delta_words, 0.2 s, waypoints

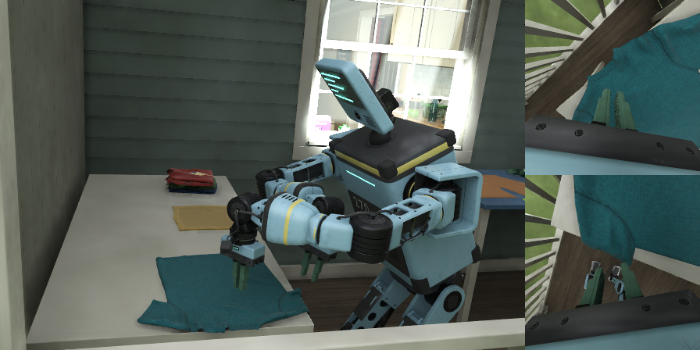R 186 634 1307, -15 99 1, -75 -12 65, 28. L -13 598 1149, 0 100 0, -77 0 63, 9. Base. Camera 1514, 2 26 97, 100 -8 0

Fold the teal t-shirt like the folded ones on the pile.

R left 28 up 13 away 21 ccw 6 tipright 4 open 3 L left 2 down 2 near 9 ccw 8 open 4
